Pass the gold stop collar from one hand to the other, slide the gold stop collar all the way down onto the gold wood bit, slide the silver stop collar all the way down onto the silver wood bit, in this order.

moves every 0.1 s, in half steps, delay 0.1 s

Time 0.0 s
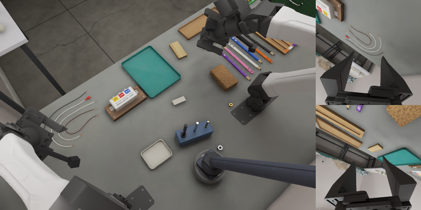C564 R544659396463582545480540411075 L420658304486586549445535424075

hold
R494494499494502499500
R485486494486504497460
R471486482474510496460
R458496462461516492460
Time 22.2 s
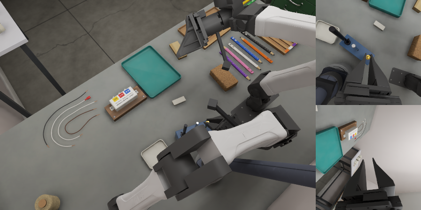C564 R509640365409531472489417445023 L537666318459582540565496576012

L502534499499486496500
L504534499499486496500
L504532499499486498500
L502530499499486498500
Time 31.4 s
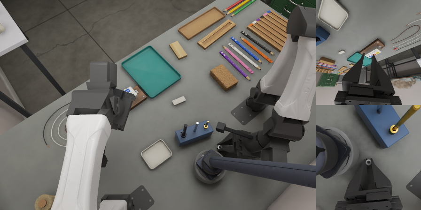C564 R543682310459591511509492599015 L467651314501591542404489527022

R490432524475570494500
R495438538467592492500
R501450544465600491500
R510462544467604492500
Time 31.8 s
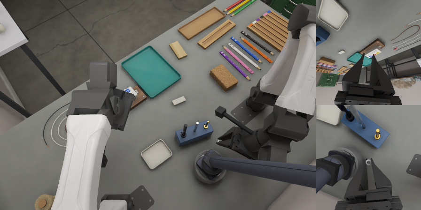C564 R541671315469594513552505585015 L467651314501591542404489527022

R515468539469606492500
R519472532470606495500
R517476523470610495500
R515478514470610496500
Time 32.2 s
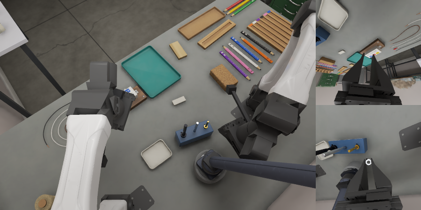C564 R545666323485598514595510531015 L467651314501591542404489527022

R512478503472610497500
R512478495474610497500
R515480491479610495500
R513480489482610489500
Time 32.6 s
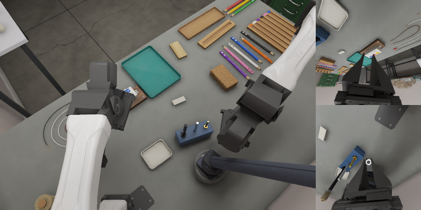C564 R549663324496600505591505460015 L467651314501591542404489527022

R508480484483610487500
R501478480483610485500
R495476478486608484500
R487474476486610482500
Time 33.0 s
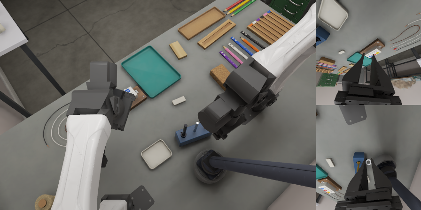C564 R550659321505600493542492410015 L467651314501591542404489527022

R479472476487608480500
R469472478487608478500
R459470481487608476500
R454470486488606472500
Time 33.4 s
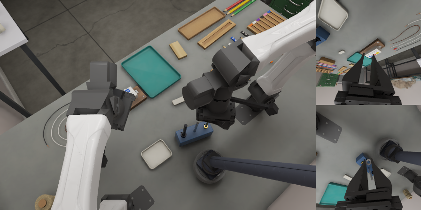C564 R546654317509598480471484406015 L467651314501591542404489527022

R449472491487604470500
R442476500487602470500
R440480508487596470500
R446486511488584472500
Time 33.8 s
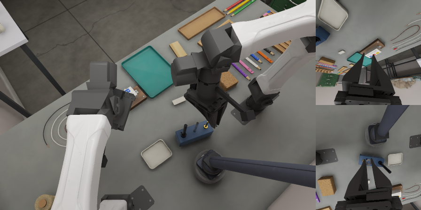C564 R536650316510594466416490446015 L467651314501591542404489527022

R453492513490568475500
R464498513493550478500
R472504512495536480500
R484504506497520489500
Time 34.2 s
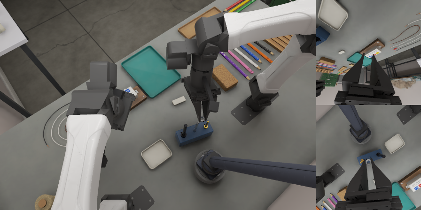C564 R528649318509590458401503485015 L467651314501591542404489527022

hold
hold
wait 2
R499504498494502499500
R499510496488502497500
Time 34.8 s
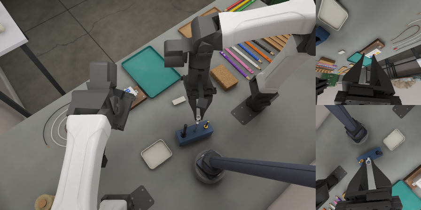C564 R527649319510590457401506491015 L467651314501591542404489527022

R501512494486500497500
R501512494486500498500
R500512494488502499500
R499514496
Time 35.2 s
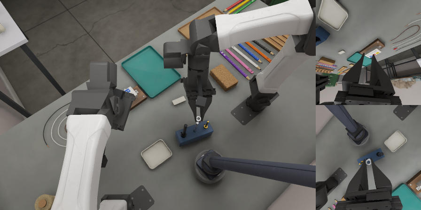C564 R528651318511586450401507491015 L467651314501591542404489527022

R499514496494500499500
R499512498
hold
hold
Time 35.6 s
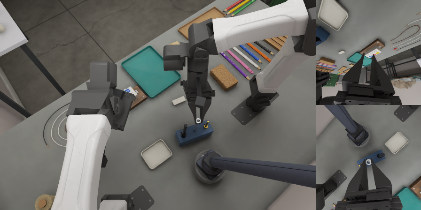C564 R528653317512584447401508491015 L467651314501591542404489527022

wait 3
R498502500500502502500
R498502500499502504500
R498504501
R500506500498502500500
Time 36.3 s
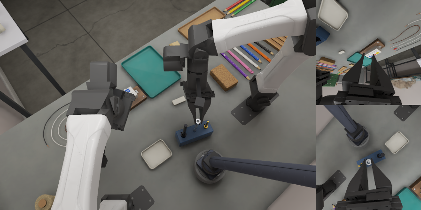C564 R527654317511584447401507491015 L467651314501591542404489527022

R500508500498500500500
R500508500
R500510500
R500516500
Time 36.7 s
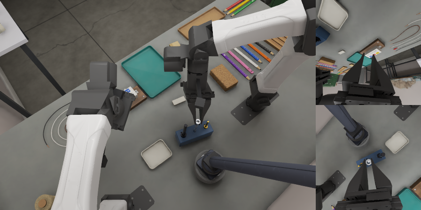C564 R527655317510584447401507491015 L467651314501591542404489527022

R502522499
R502524499
R502520500
hold
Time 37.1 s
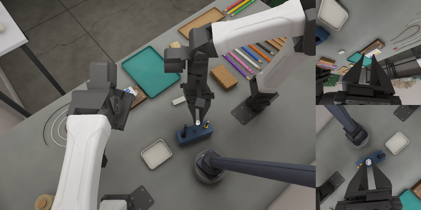C564 R527656316510583446401506491015 L467651314501591542404489527022

hold
hold
R501528502505500497500
R501546502507500496500
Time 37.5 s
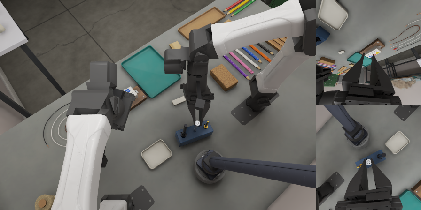C564 R527657317510584446401506491015 L467651314501591542404489527022

R503558503507498496500
R503558503
R503558503
R504556501
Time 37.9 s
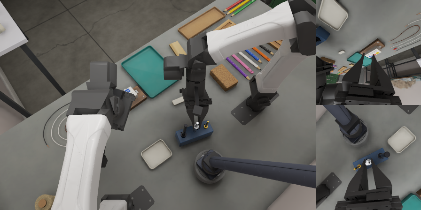C564 R527667316511585448401507491015 L467651314501591542404489527022

R504552501
R506544500
R506534501
R506526501
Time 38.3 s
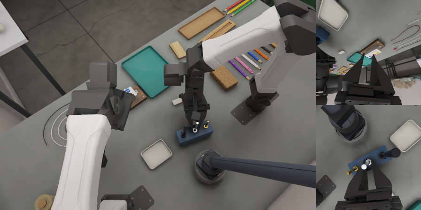C564 R527674316511585448401507491015 L467651314501591542404489527022

R506528501
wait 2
R504514501502498499500
R502504500500500500510
R502502500500500500506
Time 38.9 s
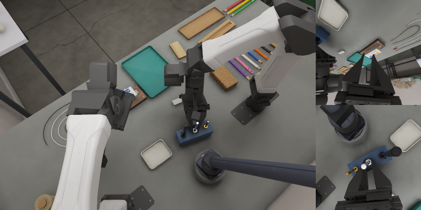C564 R527674316510584447401507492015 L467651314501591542404489527022

R500502498
R500502498
R500500502
R499494510
R499486518
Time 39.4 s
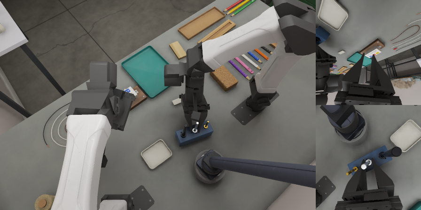C564 R527674316510584447401507492021 L467651314501591542404489527022

R498472532
R498460539501500502500
R497450534501500504500
R501444529502502507500
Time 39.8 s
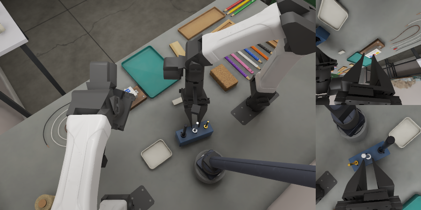C564 R527669322510584447401507492021 L467651314501591542404489527022

R507426537504506516500
R519412548506512524500
R528414553509514531500
R536428544509512529500
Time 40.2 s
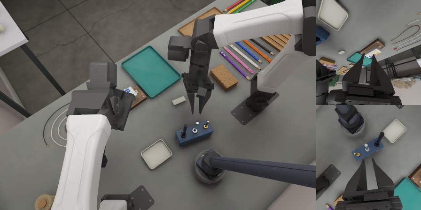C564 R529655329497586449400496498021 L467651314501591542404489527022

R533448533509510521500
R525462523507508514500
R515476512504504507500
hold
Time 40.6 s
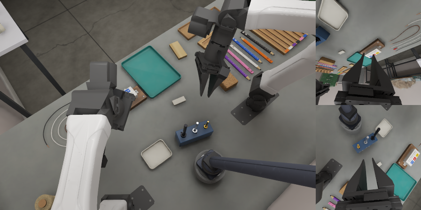C564 R533646335482587454402482504021 L467651314501591542404489527022

hold
hold
hold
hold
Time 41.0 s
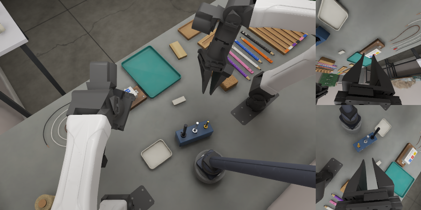C564 R534645335482587454402481504021 L467651314501591542404489527022

hold
hold
hold
hold
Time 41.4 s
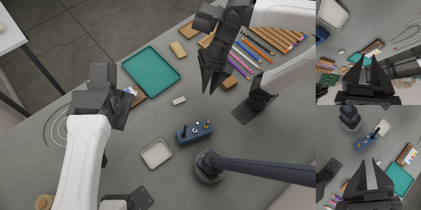C564 R534645335482587454402481504021 L467651314501591542404489527022

hold
hold
hold
hold
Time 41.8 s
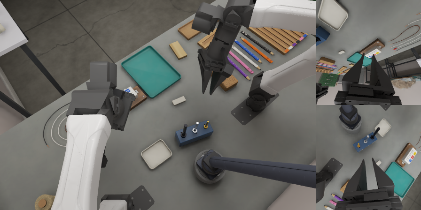C564 R534645335482587454402481504021 L467651314501591542404489527022

done
